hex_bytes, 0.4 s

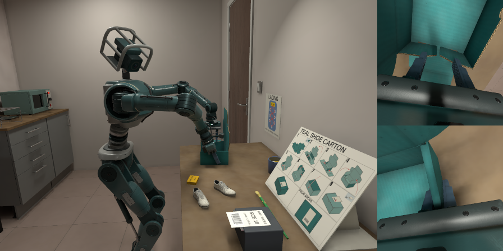R 148 484 1233, 41 91 -1, -4 1 -100, 13. L 133 422 1439, 0 100 -1, -100 0 3, 53. Base. Camera 507, -1 22 98, 100 3 0

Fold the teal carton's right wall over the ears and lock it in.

7F58037F98007FC7F9FFF6ED83F66885886C64AE09800800800
